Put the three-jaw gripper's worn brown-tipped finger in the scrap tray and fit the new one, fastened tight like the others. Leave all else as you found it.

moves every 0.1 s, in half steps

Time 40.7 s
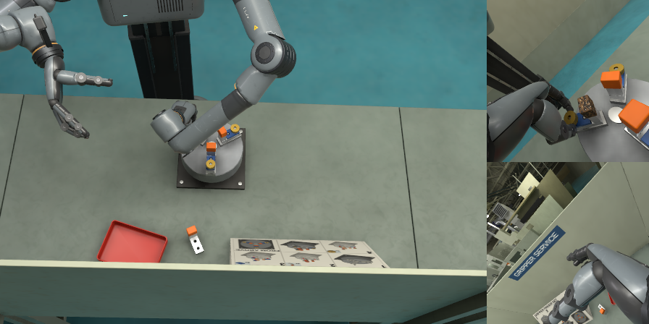C566 R437752391591522466461527412096t517487622i529606623m506607625r482607621e342794455 L478873442501600500486500401010t515472623i525435624m506457568r487460561e537778444

L501500498501402503500
L500500500500438500500t504486496m500500497r500499498
L500500500500478500500
hold
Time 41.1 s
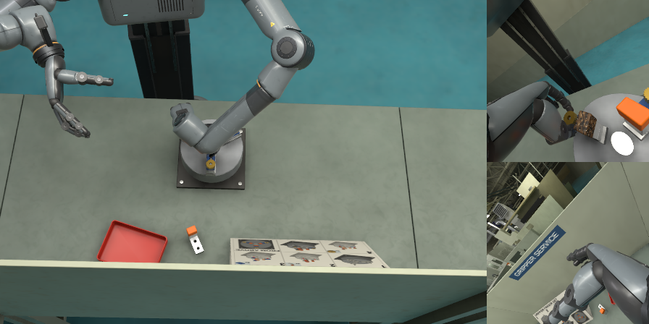C566 R437752391591522466461527412096t517487622i529606623m506607625r482607621e342794455 L478873441500600500533500405010t515472623i525435624m506456565r487459558e547780450

Lt505486496i499513496m500499499r500499499
Lt504489497i499510497
L500500500500504500500t501496499i500503499
L500500500500514500500t499500500i500499500m500501501r500501501
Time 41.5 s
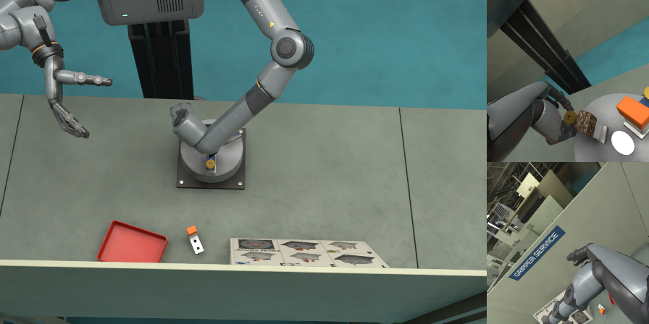C566 R437752391591521466461527412096t517487622i529606623m506607625r482607621e342794455 L478873441500600500531500405011t515472623i525435624m506456564r487458557e547780450

L501500503500548500500t499501500i500499500
L500500504500584500500t499502500i500499500
L498500504500600500500t500502500i500498500e425480462
L496498503500604500500i500499500
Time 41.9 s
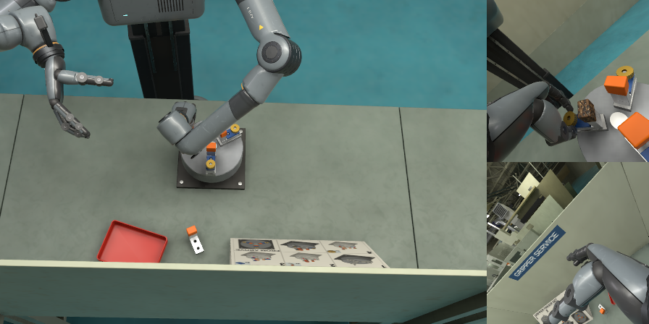C566 R437752391591522466461527412096t517487622i529606623m506607625r482607621e342794455 L478873442499600500480500402014t514475623i525433624m506457565r487459558e537778444

L499498502498604499500
L503500504499604497500t501502500i500499500m500500503r500500502
L503498504499606497500
L502498501500598500500m500500504r500501503
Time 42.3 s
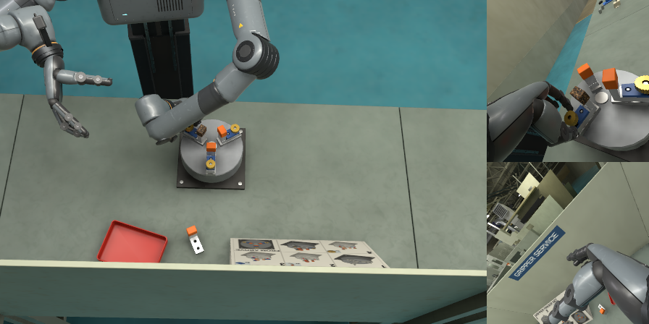C566 R437752391591521466461527412096t517487622i529606623m506607625r482607621e342794456 L478873443500600500418500443016t515477623i525431624m506457567r487459559e523773439

L502500501500562500500t501501500i500499500m500500505r500501505
L500500500i500498500m500500505r500500505
Lm500499504r500500504
Lm500499503
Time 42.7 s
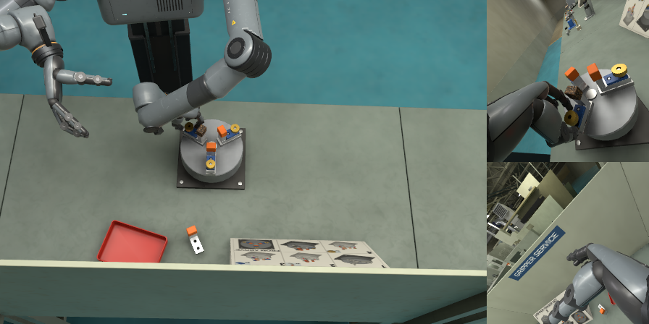C566 R437752391591521466461527412096t517487622i529606623m506607625r482607621e342794456 L478873443500600500405500468018t516478623i526430624m506457573r487460565e519770438

Lt501498501i500501501r500500502
Lt501496501i500503501
L499500502500498500500t500496500i499504500
Lt500495500i499506500
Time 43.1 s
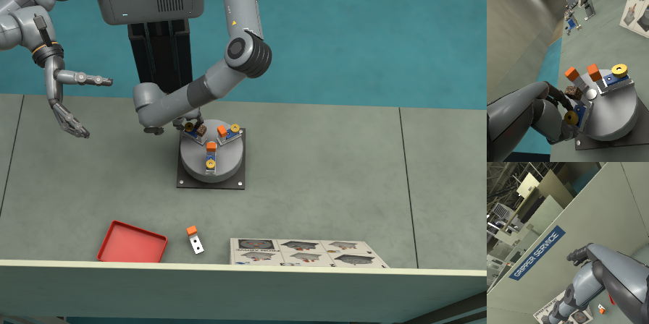C566 R437752391591522466461527412096t517487622i529606623m506607625r482607621e342794456 L478873443500600500405500468015t517475624i525431625m506456575r487460567e519770438

L500500500500496500500t500495500i500506500
Lt500500499i500502500
L500500500500490500500t501495499i500507498m500500499r500500499
L500500500500458500500t501488497i499512496m500500497r500500497
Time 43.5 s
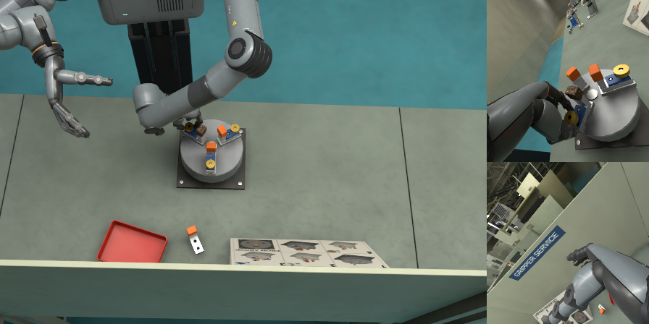C566 R437752391591521466461527412096t517487622i529606623m506607625r482607621e342794456 L478873443500600500406500465012t516474624i525434626m506456575r487460567e520771438

L498500499500424500500t502484496i499516495
L498500499500404500500i499515495m500500497r500500497
L498500499500396500500t503484496i498516495m500500497r500500497
L500500500500394500500m500500497r500500497
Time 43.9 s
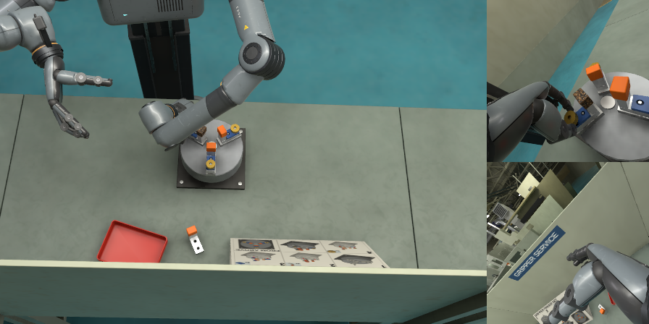C566 R437752391591522466461527412096t517487622i529606623m506607625r482607621e342794456 L478873442501600500449500414010t515472623i525435625m506456570r487460563e530777441

L501500498499396502500t504484496m500500497r500500497
L501500498499396502500e578510537
L501500498499402502500m500500497r500499497
L501500498500440500500
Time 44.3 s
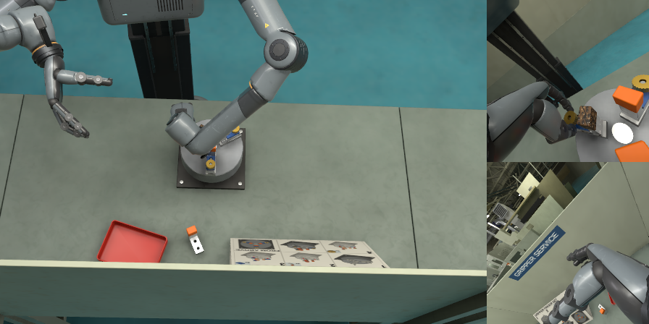C566 R437752391591521466461527412096t517487622i529606623m506607625r482607621e342794456 L478873441500600500523500403010t515472623i525435625m506456567r487459559e545779448

L500500500500478500500m500500497r500499498
hold
hold
L500500500499504502500t504488497i499512496m500499499r500499499
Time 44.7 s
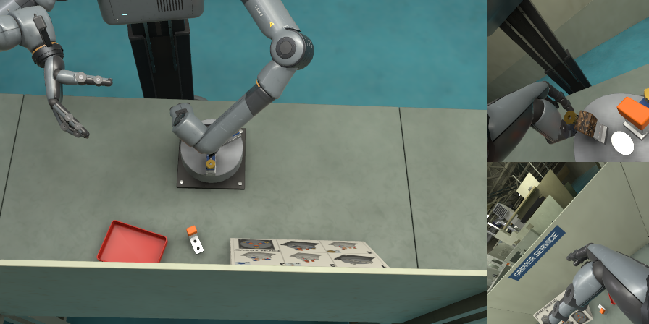C566 R437752391591521466461527412096t517487622i529606623m506607625r482607621e342794456 L478873441501600500532500405010t515472623i525435625m506456564r487458557e547780450

L502500501499514502500t501496499i500504499m500499500r500499500
L501500503500548500500t499500500i500499500m500500501r500500501
L500500504500584500500t499501500i500499500r500501501
L498500504500602500500t500501500i500498500
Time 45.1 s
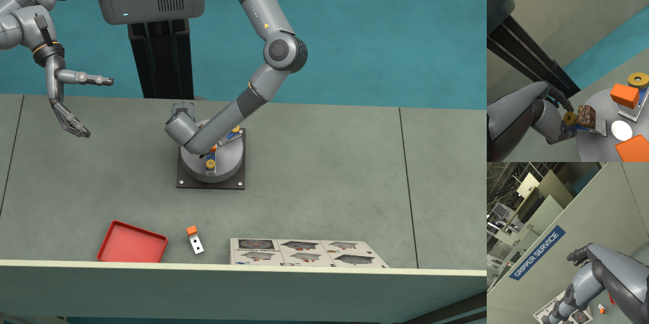C566 R437752391591522466461527412096t517487622i529606623m506607625r482607621e342794456 L478873442499600500499500400013t514474624i525434625m506455565r487458558e541779446

L496500503501604498500t500502500i500498500
L498498504501602498500t500504500i500495500m500501501r500500501e423476470
L501498503500604500500t501504500m500501505r500501504
L504498502498604499500t502502500i500498500m500501507r500501505
